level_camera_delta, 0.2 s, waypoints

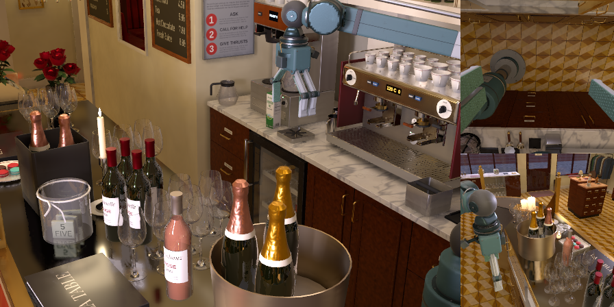R 200 595 1891, 0 100 0, -49 0 87, 164. Camera 2180, 0 37 93, 100 0 0

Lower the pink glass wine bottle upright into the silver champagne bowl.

hold
